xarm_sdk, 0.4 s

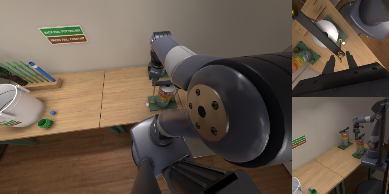R 306 -60 1116, 0 0 -100, -74 67 0, 37. Base. Head -23 61. Camera 1 128 1555, 45 -19 -87, -38 -92 0
arm.set_servo_cartesian([306.1, -59.9, 1116.0, -179.8, 0.2, -132.4])
arm.set_gripper_position(284)
base.move(0.0, 0.0, 0.0)
head.move(-22.6, 60.7)

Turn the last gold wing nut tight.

arm.set_servo_cartesian([290.6, -63.0, 1116.5, -179.9, 0.1, -132.4])
base.move(0.1, 0.0, 0.0)
